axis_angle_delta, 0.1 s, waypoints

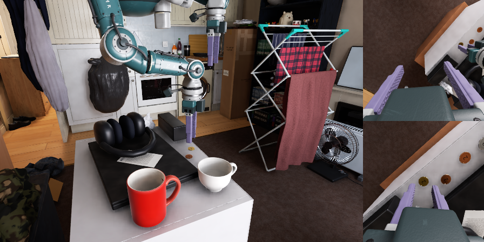R 219 -57 895, -1 -1 -100, 0 -100 1, 32. L 241 130 1128, 0 0 -100, 0 -100 0, 80. Camera 425 -672 1214, -34 86 -37, 93 36 -1

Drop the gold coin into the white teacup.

right position: -0.1 -0.1 -1.3; rotation: 0.87 -0.49 -0.08 0.6
left position: 0.1 1.5 0.0; rotation: 0.88 0.47 0.02 0.1
